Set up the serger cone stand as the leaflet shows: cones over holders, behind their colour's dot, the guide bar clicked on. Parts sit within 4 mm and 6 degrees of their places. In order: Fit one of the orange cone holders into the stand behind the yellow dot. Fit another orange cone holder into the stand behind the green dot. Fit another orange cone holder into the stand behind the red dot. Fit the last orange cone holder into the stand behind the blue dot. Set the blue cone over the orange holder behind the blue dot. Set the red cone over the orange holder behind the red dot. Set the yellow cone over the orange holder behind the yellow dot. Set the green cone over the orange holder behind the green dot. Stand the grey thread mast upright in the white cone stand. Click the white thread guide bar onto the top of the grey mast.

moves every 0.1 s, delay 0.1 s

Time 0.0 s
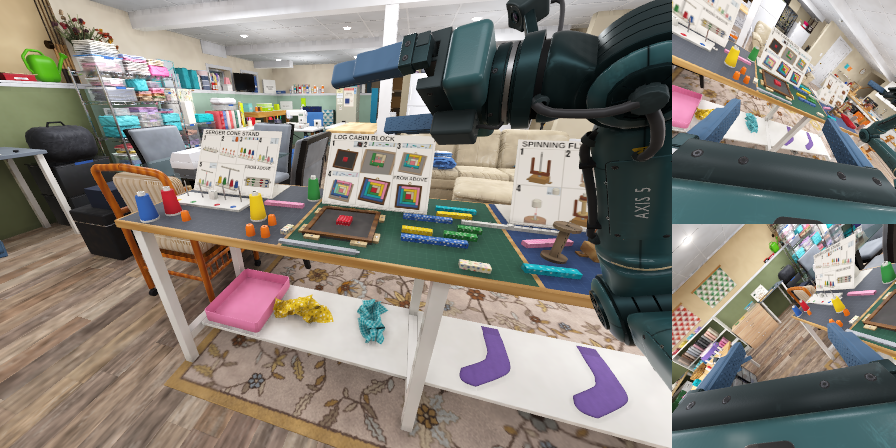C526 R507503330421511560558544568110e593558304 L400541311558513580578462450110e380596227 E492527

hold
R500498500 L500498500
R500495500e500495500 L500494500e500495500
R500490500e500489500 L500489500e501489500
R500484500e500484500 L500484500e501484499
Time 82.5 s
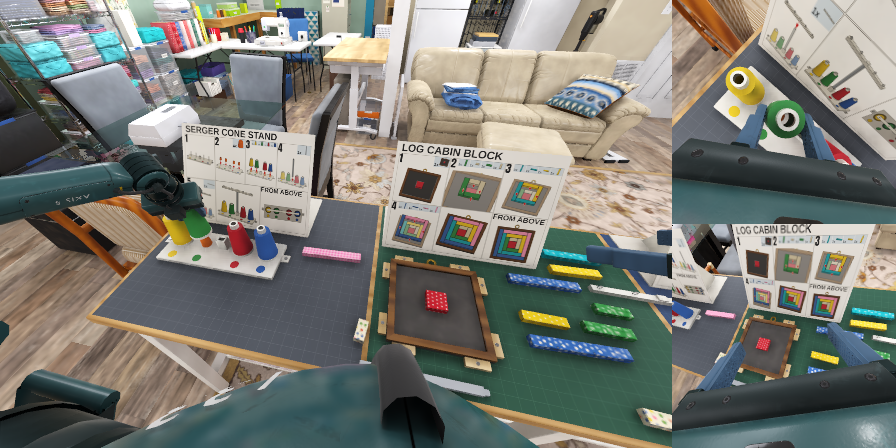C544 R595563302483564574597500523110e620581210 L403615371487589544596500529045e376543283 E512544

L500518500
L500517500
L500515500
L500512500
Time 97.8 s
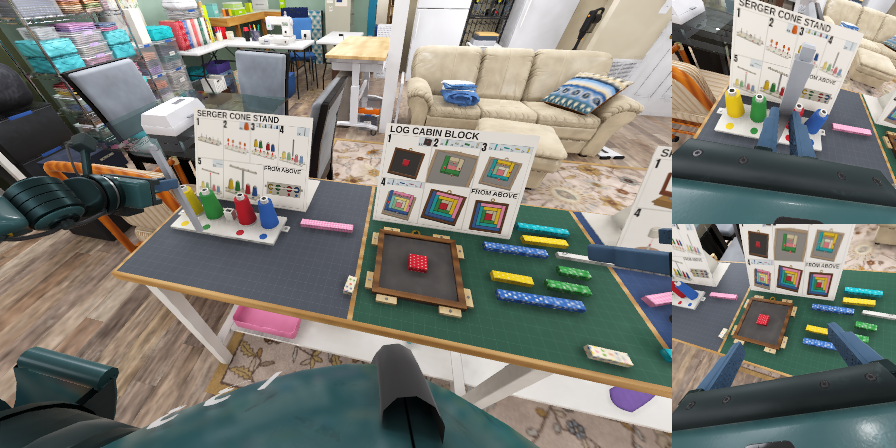C544 R595562302483564575597500523110e620581211 L406582365519544588598500479015e365544250 E512544

L509504540
L510504546
L510505548500500500500
L509506541
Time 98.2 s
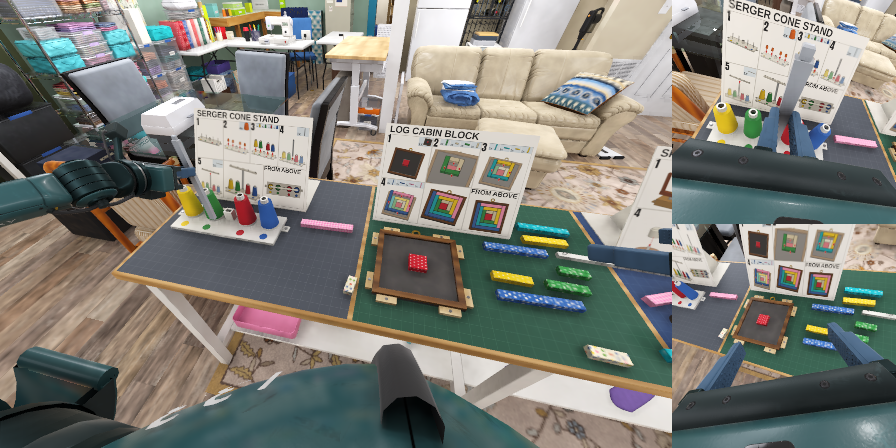C544 R595562302483564574597500523110e620581211 L410584381520544587597500477015e368541267 E512544

L507506530500500500500
L504507520
L502508512
L501506505
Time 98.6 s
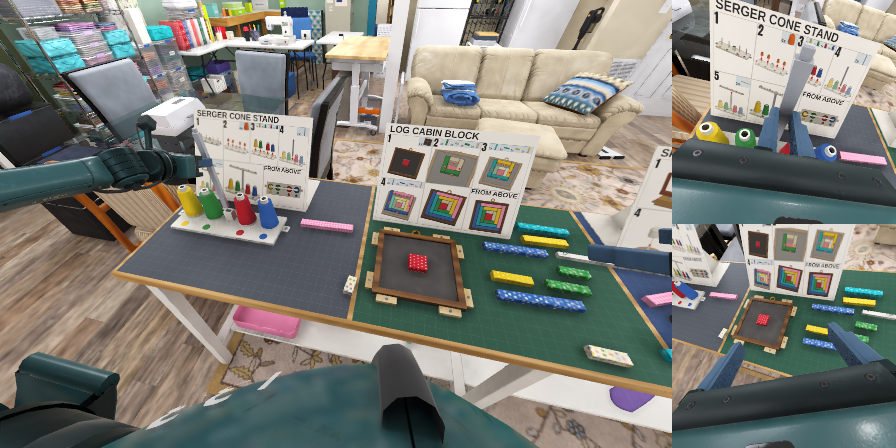C544 R595562302483564574597500523110e620581211 L413587395521545587597500477015e374540281 E512544

hold
hold
hold
L499501500
L499504500
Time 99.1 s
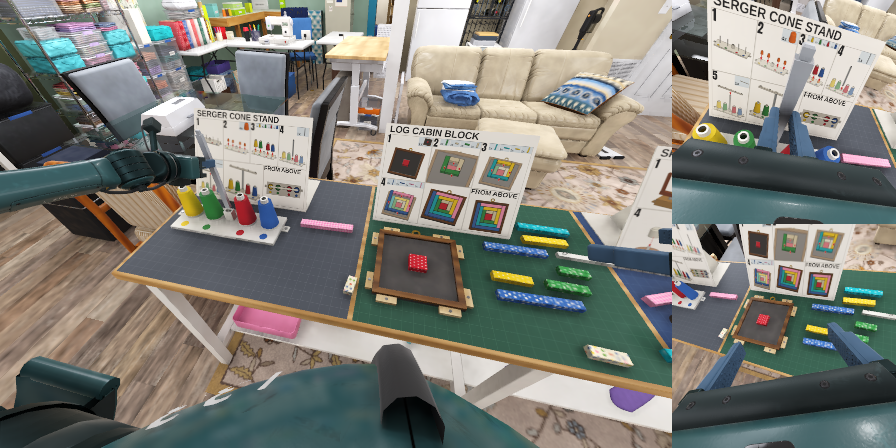C544 R595562302483564574597500523110e620581211 L414589397520545587597500477015e375541282 E512544

L499505500
L500505500
L500506500500501500500
L500506500
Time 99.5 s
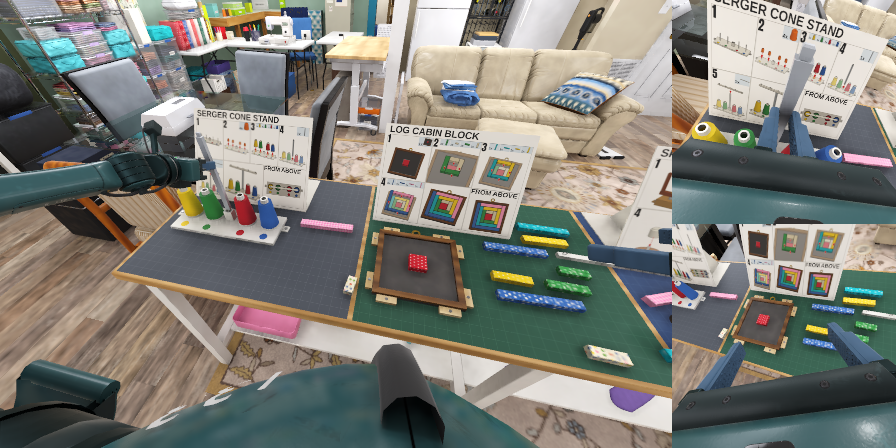C544 R595562302483564574597500523110e620581211 L413591397521545587597500477015e375541282 E512544

L499506500
L500506500
L500507500
L500506500
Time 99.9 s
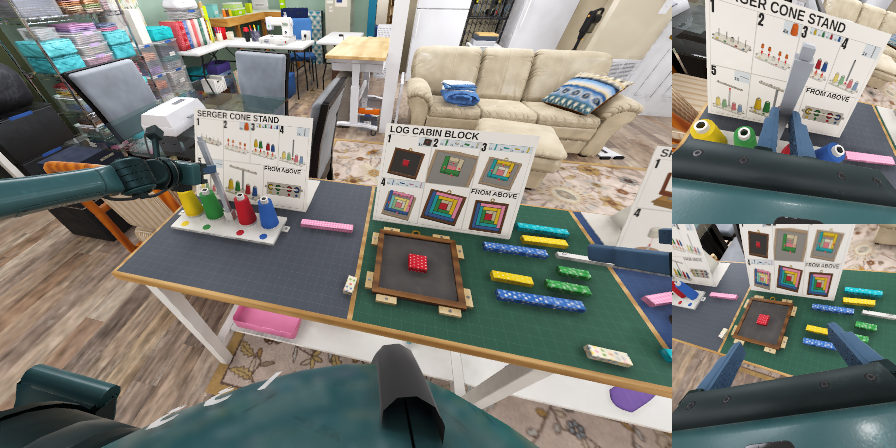C544 R595562302483564575597500523110e620581211 L413593397521545587597500476015e375543283 E512544

L500505500
L500505500
L500505500
L500505500
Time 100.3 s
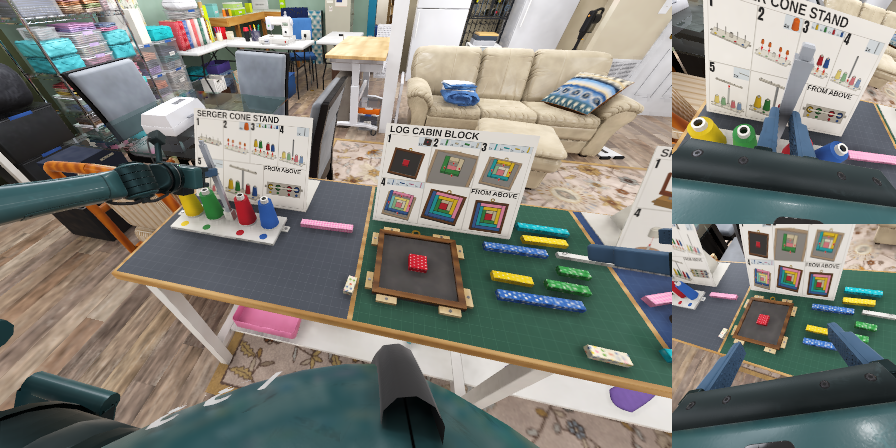C544 R595562302482564574597500523110e620581211 L413596396521545587597500476015e376544283 E512544

L500506500e500508498
L500506500
L500506500
L500505501
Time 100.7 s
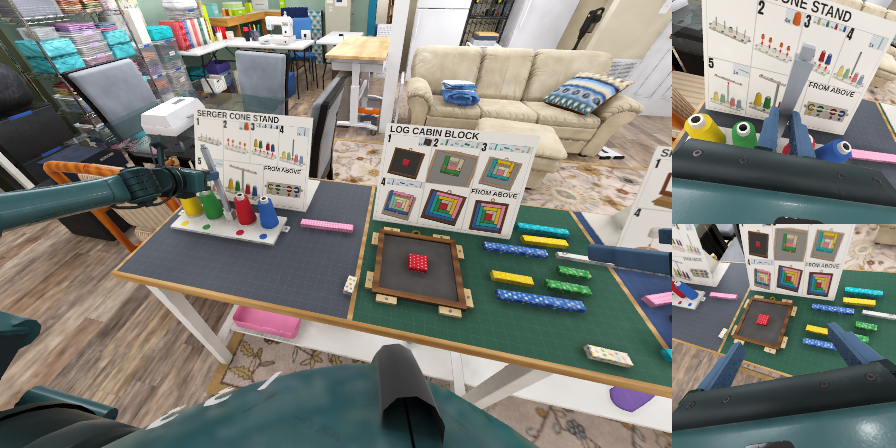C544 R595562302483564574597500523110e620581211 L413598396521545587597500476015e376547283 E512544

L500505500
L500505500
L500504500
L500504500
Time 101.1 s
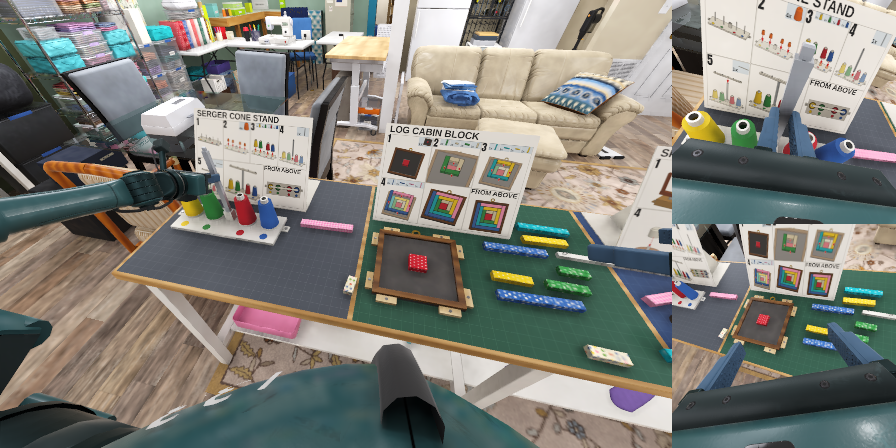C544 R595562302483564574597500523110e620581211 L413600396521545587597500476015e376548283 E512544

L500504501500500500500
hold
hold
L500501500
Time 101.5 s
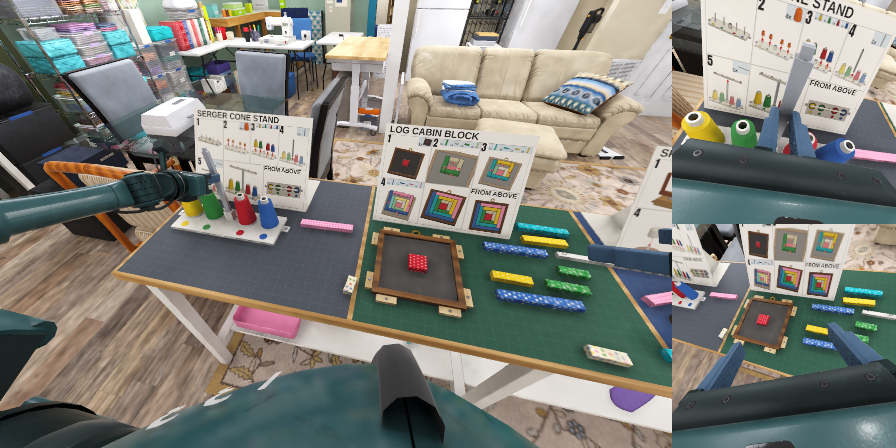C544 R594562302482564575597500523110e620581211 L413600397521544587597500476015e376548283 E512544

hold
hold
hold
L500501500500500500527
